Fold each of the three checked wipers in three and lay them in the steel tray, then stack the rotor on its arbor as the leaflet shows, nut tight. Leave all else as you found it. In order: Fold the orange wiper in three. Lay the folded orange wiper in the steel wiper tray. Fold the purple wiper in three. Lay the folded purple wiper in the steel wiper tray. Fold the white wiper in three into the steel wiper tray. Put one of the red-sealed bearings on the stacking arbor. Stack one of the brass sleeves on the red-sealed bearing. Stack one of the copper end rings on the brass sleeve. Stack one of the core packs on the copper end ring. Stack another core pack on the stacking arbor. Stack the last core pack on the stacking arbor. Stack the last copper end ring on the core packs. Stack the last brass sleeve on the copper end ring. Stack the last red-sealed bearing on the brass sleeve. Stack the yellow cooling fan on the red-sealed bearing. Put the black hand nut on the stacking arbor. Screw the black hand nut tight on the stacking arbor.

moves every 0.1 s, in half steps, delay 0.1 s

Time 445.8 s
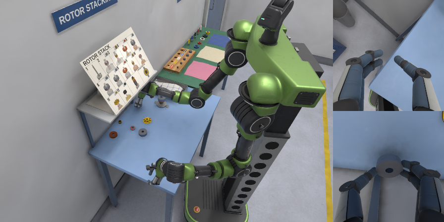C544 R452776548466594504487500401048t500468644i512535646m488533646e553729510 L484762390453588504486488598024t500521646i512480647m488480646e593737395

R549496473
R555496470498502500500
R562496467
R566496466
R570496464
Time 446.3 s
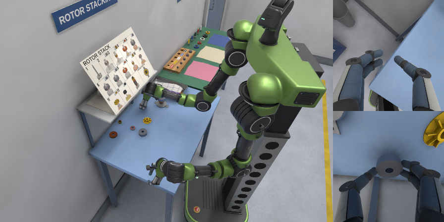C544 R462776542466594504487499401048t500468644i512535646m488533646e562732507 L485762390453588504486488598024t500521646i512480647m488480646e593737395

R572494465500498500500
R574492467500496500500
R578488470500492500500
R579482472500490500500
R581478476500490500500
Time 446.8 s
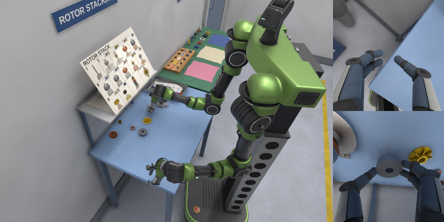C544 R477775536466594503489499401048t500468644i512535646m488533646e577736503 L485762390453588504486488598024t500521646i512480647m488480646e593737395

R578474482500490498500
R573470487498490498500
R564464492498488500500
R557460497500486500500
R550450502500484500500
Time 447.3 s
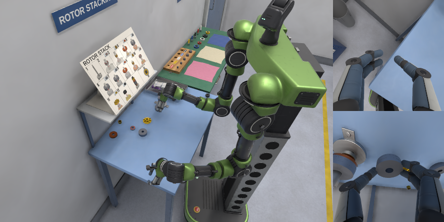C544 R491769533466594500497499400048t500468644i512535646m488533646e591737501 L485762390453588504486488598024t500521646i512480647m488480646e593737395

R547440507500484500500
R545432513500482500500
R542426517500482500500
R539424520500482500500
R535422524500482500500
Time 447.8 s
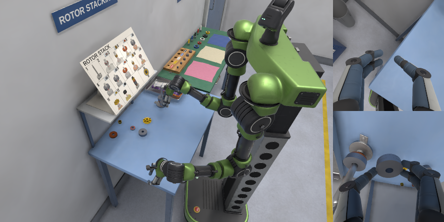C544 R500757535466594496509499400048t500468644i512535646m488533646e598737500 L485762390453588504486488598024t500521646i512480647m488480646e593737395

R528422531500482500500
R521424536500480500500
R513426545500478500500
R508428550500478500500
R502436553502478500500
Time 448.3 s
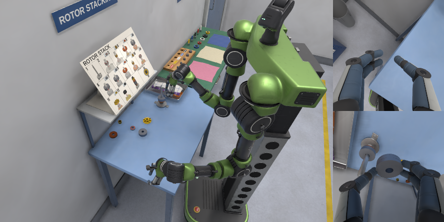C544 R504743542467594491522498403048t500468644i512535646m488533646e594737500 L485762390453588504486488598024t500521646i512480647m488480646e593737395

R496450552502478500500
R486464550500482500500
R478478547500488500500
R471486544500492500500
R466490539502494500500
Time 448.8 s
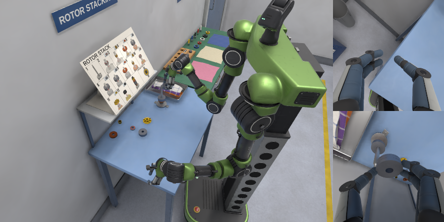C544 R502735552469594487534498406048t500468644i512535646m488533646e583737506 L485762390453588504486488598024t500521646i512480647m488480646e593737395

R466492533502494500500
R469494528
R479496519
R486496512
hold
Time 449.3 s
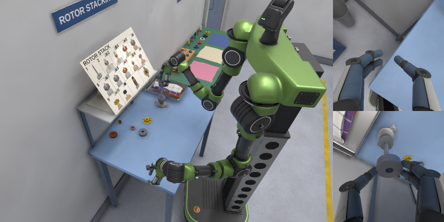C544 R495734558469594487537499407048t500468644i512535646m488533646e576735512 L484762390453588504486488598024t500521646i512480647m488480646e593737395

hold
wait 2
R502498500
R500504500
R500508500
R500510498
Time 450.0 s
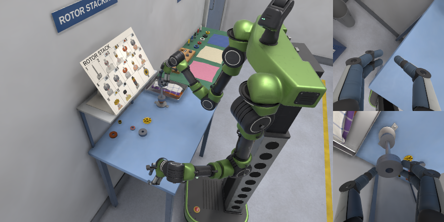C544 R495735559469594487537499407048t500468644i512535646m488533646e575735512 L485762390453588504486488598024t500521646i512480647m488480646e593737395

R502510498500498500500
R502512498
R502512500
R502512500t500524493i500476494m500480495
R502512498
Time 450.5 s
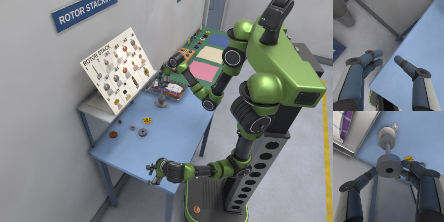C544 R494738558469594486538499408048t500468644i512535646m488533646e576736511 L485762390453588504486488598024t500521646i512480647m488480646e593737395

R504512499
R504510499
R502510498
R502510498
R502512498
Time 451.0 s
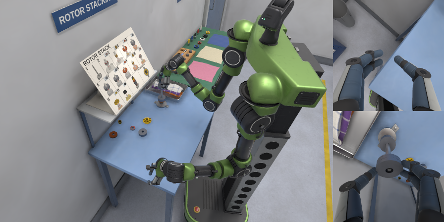C544 R494741559470594486538499408048t500468644i512535646m488533646e578736510 L485762390453588504486488598024t500521646i512480647m488480646e593737395

R502512500
R502512500
R502510500
R502510498
R502512498
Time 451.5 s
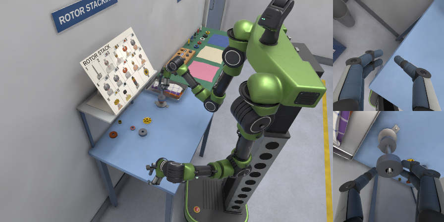C544 R494744559469594486538499408048t500468644i512535646m488533646e579736509 L485762390453588504486488598024t500521646i512480647m488480646e593737395

R502512498
R502512498
R502510498
R504510499
R502510500
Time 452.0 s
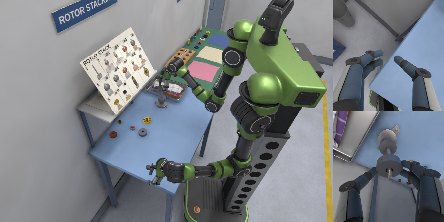C544 R494747558470594486538499408048t500468644i512535646m488533646e581736508 L485762390453588504486488598024t500521646i512480647m488480646e593737395

R502512500
R502512498
R504512499
R502512498
R502510500
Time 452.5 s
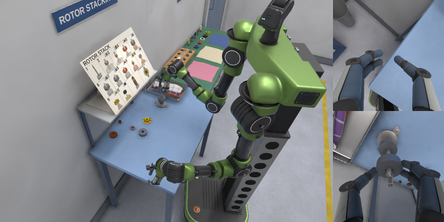C544 R494750558470594486538499408048t500468644i512535646m488533646e582737507 L484762390453588504486488598024t500521646i512480647m488480646e593737395

R502510500
R502510498
R502512498
R502512498
R502512498
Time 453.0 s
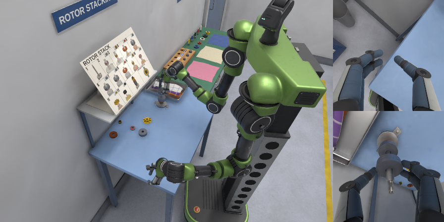C544 R494753558470594486538499408048t500468644i512535646m488533646e583737507 L485762390453588504486488598024t500521646i512480647m488480646e593737395

R502510498
R502510498
R502512500
R502512500
R504512501
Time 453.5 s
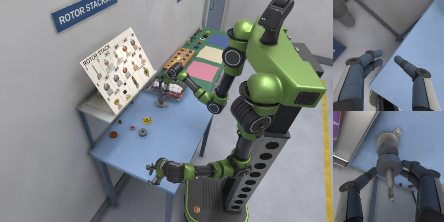C544 R494756558469594486538499408048t500468644i512535646m488533646e584737506 L485762390453588504486488598024t500521646i512480647m488480646e593737395

R504512499
R502510498
R502510498
R502510500
R502512500
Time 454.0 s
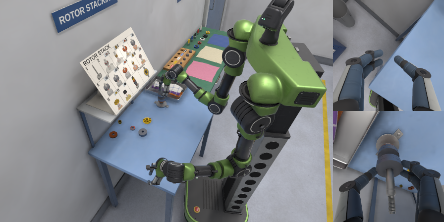C544 R494759558469594486538499408048t500468644i512535646m488533646e585737505 L485762390453588504486488598024t500521646i512480647m488480646e593737395

R502512500
R502512498
R502510498
R502510498
R502510498
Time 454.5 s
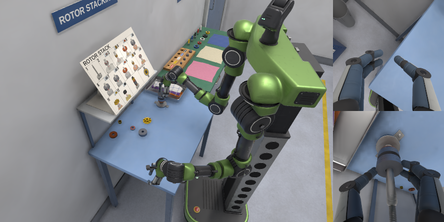C544 R494762559470594486538499408048t500468644i512535646m488533646e586737505 L485762390453588504486488598024t500521646i512480647m488480646e593737395

hold
R502504498
R502502500
R502502500
hold
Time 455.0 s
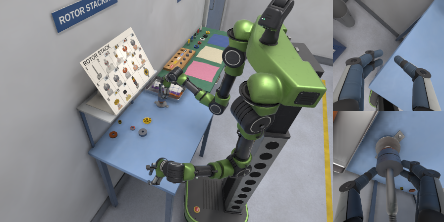C544 R494764558469594486538499408048t500468644i512535646m488533646e587737504 L485762390453588504486488598024t500521646i512480647m488480646e593737395

R502500498
R502502498
hold
R502496500
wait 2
R502496498t500523494
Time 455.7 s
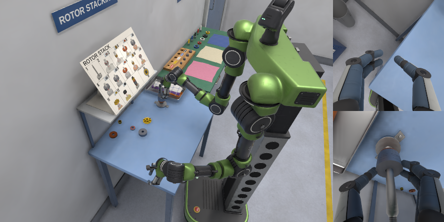C544 R494764559470594486538499408048t500468644i512535646m488532646e587737504 L485762390453588504486488598024t500521646i512480647m488480646e593737395

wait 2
R502500498t500522495i500479495m500483496
Rt500510498i500490498m500492498
R502498500t500500499i500501500m500501500
Rt500499500i500502500m500502500
R502498500i500501500m500501500
Rt500499500i500501500m500501500
Rt500497500i500503500m500503500
Ri500503500m500503500
Ri500502500
Rt500498500i500499500
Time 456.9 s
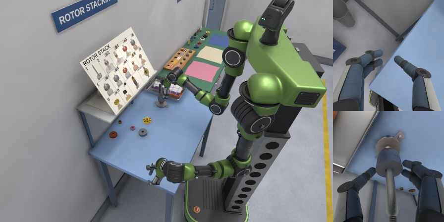C544 R494764559469594486538499408058t500463645i512539646m488537646e587737504 L485762390453588504486488598024t500521646i512480647m488480646e593737395

Rt500497500i500499500m500502500
Rt500496500i500501500m500503500
R502496498t500497501i500502500
hold
Rt500499500m500502500
Rt500497500i500503500m500503500
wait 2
Rm500502500
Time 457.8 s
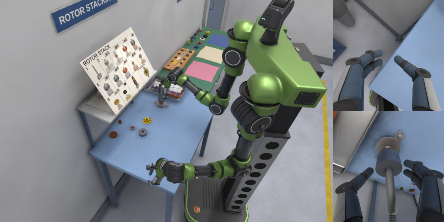C544 R494764558469594486538499408069t500456645i512542646m488542646e587737504 L485762390453588504486488598024t500521646i512480647m488480646e593737395

Rt500497500i500503500m500503500
R502498500
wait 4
R504496501
R508496503
R517496509
R526496512
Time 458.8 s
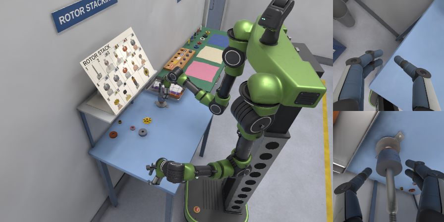C544 R495764559469594486538499408074t500454645i512545646m488545646e587737504 L485762390453588504486488598024t500521646i512480647m488480646e593737395

R538494514
R548492514
R545494511
hold
hold
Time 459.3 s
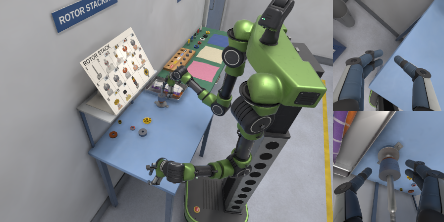C544 R503763562469594486538499407074t500454645i512545646m488545646e590737502 L485762390453588504486488598024t500521646i512480647m488480646e593737395

hold
hold
R533496497
R560492493
R566492478
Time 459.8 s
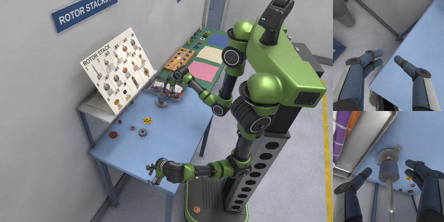C544 R505763562470594486538499408074t500454645i512545646m488545646e591737501 L484762390453588504486488598024t500521646i512480647m488480646e593737395

R549494459498500502500i500501500m500501500
R519496432
R494498412
R477500403498496500500
R466502406498492500500
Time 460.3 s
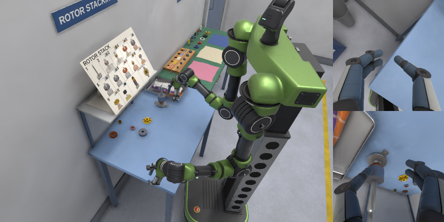C544 R511762551469594486538498408075t500454645i512545646m488545646e600737494 L485762390453588504486488598024t500521646i512480647m488480646e593737395

R461504411498490502500
R457508414500486502500
R454512416500486500500
R454516418500484500500
R452516420498484500500
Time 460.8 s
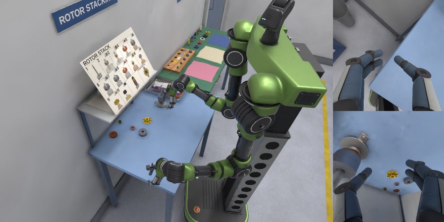C544 R503763533470594483545498411075t500454645i512546646m488545646e604736496 L485762390453588504486488598024t500521646i512480647m488480646e593737395

R452518422498484502500
R449518423498484502500
R447518425500484502500
R442518428500484500500
R442520430500484500500
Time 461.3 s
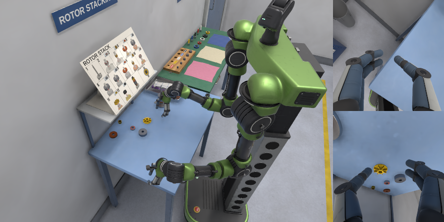C544 R492767517472594480555498416075t500454645i512546646m488545646e601737499 L485762390453588504486488598024t500521646i512480647m488480646e593737395

R440520430498484500500
R440520430498484502500
R440518430500484502500
R440518430500486502500
R440518432500488500500
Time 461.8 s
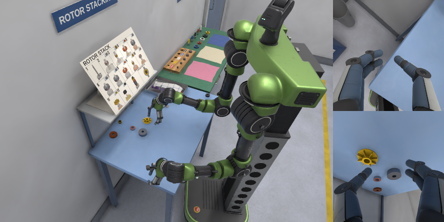C544 R480772503475594477564498423075t500454645i512546646m488545646e591737501 L484762390453588504486488598024t500521646i512480647m488480646e593737395

R442516434500490500500
R447514439500492500500
R454512446500492502500
R460508455
R469506465498494502500
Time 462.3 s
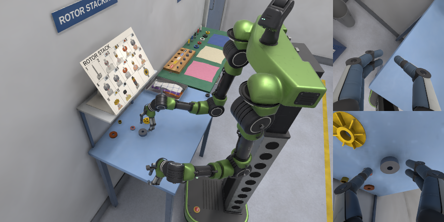C544 R469775490476594476569498427075t500454645i512546646m488545646e580737500 L484762390453588504486488598024t500521646i512480647m488480646e593737395

R477504476
R486502484
R493502491
R497500495500500500500
hold
